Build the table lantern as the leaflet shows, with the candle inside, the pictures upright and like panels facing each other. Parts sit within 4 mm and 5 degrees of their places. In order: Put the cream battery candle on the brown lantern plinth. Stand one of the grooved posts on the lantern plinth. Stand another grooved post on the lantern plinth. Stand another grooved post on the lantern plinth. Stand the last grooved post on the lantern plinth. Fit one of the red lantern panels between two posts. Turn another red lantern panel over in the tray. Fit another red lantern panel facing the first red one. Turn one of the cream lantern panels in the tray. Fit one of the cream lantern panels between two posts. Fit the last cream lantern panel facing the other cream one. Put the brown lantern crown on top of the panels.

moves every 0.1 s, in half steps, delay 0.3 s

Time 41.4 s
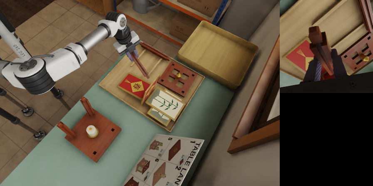C564 R502686392533594496582474550021e427624326

R477470432532524507500
R479472430532522507500
R483474428530522509500
R487474426530522509500
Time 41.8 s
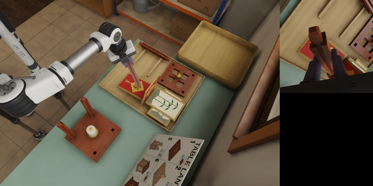C564 R496680378529595512590469530021e417624308

R489476426530522507500
R491476422530522505500
R493478420532522507500
R493480420532522507500
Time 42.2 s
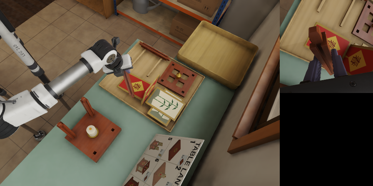C564 R492674363527592529595470508021e406628293

R491484422530522505500
R487486422530522505500
R483490422530522505500
R481494424530524505500
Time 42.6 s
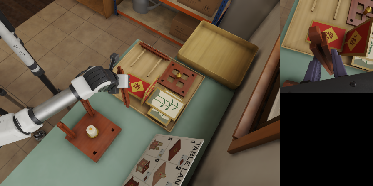C564 R491670346529585544596474486021e394636282

R479496426530524505500
R477498426530522505500
R475502428530522503500
R475506432528522502500
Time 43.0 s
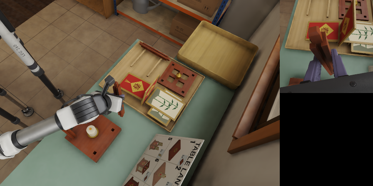C564 R487668330535575556592483465021e382644274

R479510440526518502500
R483514452520514502500
R489520470512510502500
R494520484506506502500
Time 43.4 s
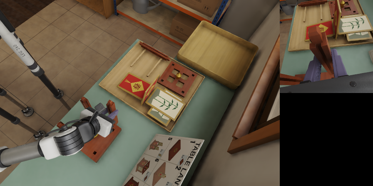C564 R482669315544563565585494448021e370654270

R498514496
hold
hold
hold
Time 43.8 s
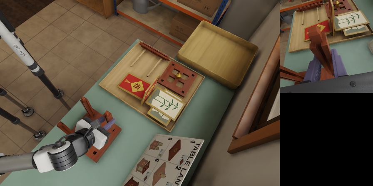C564 R480673309547558567582500443021e364660269

R500512502
R502526504
R502530504
R500526502
R498524502
